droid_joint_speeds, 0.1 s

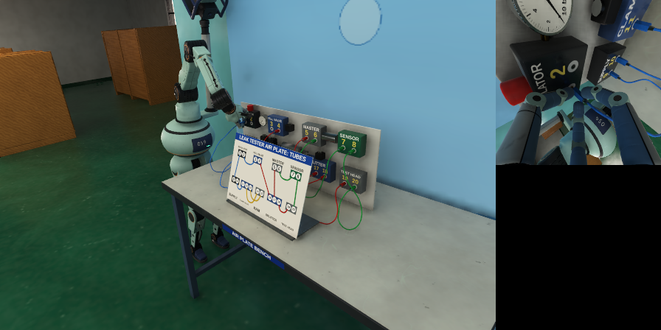R joints 17 40 84 36 91 76, 469 2 265, -32 70 -64, -39 -71 -58, 15, tips 0 -16 146, 14 6 145, -13 8 145. Torso joints 318. Base. Camera 1666 -1033 738, -68 60 -41, 68 73 -7

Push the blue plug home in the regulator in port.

[0.05, 0.10, -0.07, 0.00, 0.11, -0.12, 0.88, 0.000, -0.010, 0.000, 0.000, 0.011, 0.005, 0.000, 0.000, 0.000, 0.000, 0.000, 0.000, 0.00]
